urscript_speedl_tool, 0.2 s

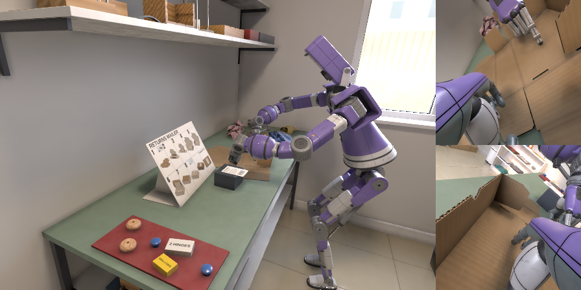R 254 598 1472, -1 100 -1, -21 -1 -98, 76, tips 16 -16 121, 16 106 123, 6 44 74, -10 40 66. L 106 596 1287, -16 99 7, 1 7 -100, 30, tips 16 -16 107, 16 -78 108, 6 -44 75, -10 -40 66. Base. Camera 1410, 1 34 94, 100 -2 0

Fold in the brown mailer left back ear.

speedl(in_tool([0.000, 0.000, 0.000, 0.00, 0.00, 0.00]), a=5) # right
rq_move(93) # right
set_thumb([0.000, 0.000, 0.000]) # right
set_index([0.000, 0.000, 0.000]) # right
set_middle([0.000, 0.000, 0.000]) # right
set_ring([0.000, 0.000, 0.000]) # right
speedl(in_tool([0.000, 0.000, 0.000, 0.00, 0.00, 0.00]), a=5) # left
rq_move(174) # left
set_thumb([0.000, 0.000, 0.000]) # left
set_index([0.000, 0.000, 0.000]) # left
set_middle([0.000, 0.000, 0.000]) # left
set_ring([0.000, 0.000, 0.000]) # left
set_base([0.000, 0.000, 0.00])
